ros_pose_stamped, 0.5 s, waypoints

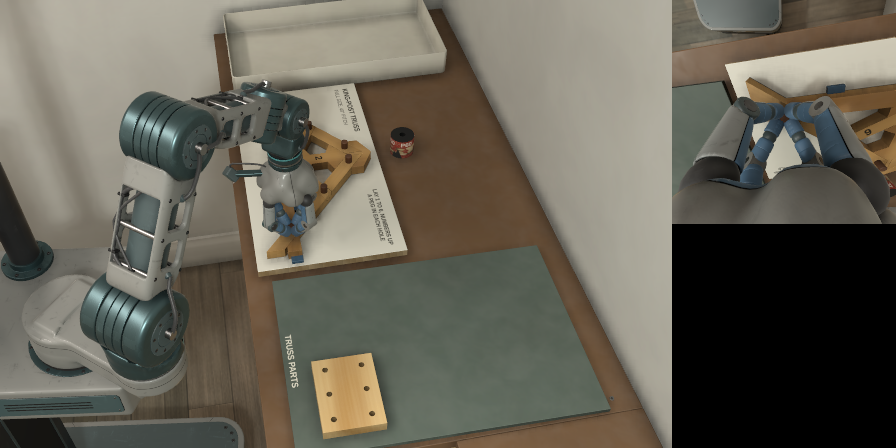R 404 241 56, 0 0 -100, 70 71 0, 7, tips 0 -13 157, 14 0 157, 0 13 157, -13 0 157. Base. Camera 472 -750 1115, 1 68 -73, 100 -3 -2
pose: {position: {x: 0.4036, y: 0.2409, z: 0.0563}, orientation: {x: 0.381, y: 0.925, z: 0.000, w: 0.001}}
gripper: {position: 0.0071}
thumb: {thumb_x: 0.0000, thumb_y: -0.0126, thumb_z: 0.1568}
index: {index_x: 0.0135, index_y: 0.0000, index_z: 0.1569}
middle: {middle_x: 0.0000, middle_y: 0.0135, middle_z: 0.1572}
ring: {ring_x: -0.0126, ring_y: 0.0000, ring_z: 0.1571}
base: {forward: 0.0000, left: 0.0000, turn_left: 0.000}

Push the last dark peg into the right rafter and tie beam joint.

pose: {position: {x: 0.4036, y: 0.2410, z: 0.0556}, orientation: {x: 0.381, y: 0.925, z: 0.000, w: 0.000}}
gripper: {position: 0.0365}
thumb: {thumb_x: 0.0000, thumb_y: -0.0301, thumb_z: 0.1562}
index: {index_x: 0.0303, index_y: 0.0000, index_z: 0.1564}
middle: {middle_x: 0.0000, middle_y: 0.0302, middle_z: 0.1566}
ring: {ring_x: -0.0301, ring_y: 0.0000, ring_z: 0.1566}
base: {forward: -0.0001, left: 0.0000, turn_left: 0.000}
